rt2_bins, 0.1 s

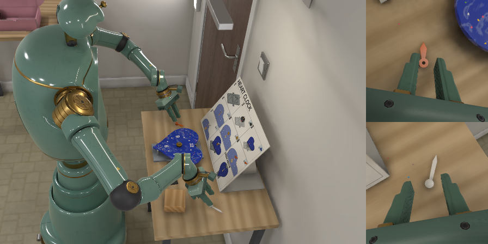R 519 -362 56, 54 -18 -82, -33 -95 -1, 39. L 464 106 45, 40 -37 -84, -68 -74 0, 22. Base. Camera 185 -1157 1252, 17 70 -69, 98 -17 7

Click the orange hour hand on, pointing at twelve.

0 128 128 128 128 128 128 164 130 127 122 128 128 129 213 128 128 128
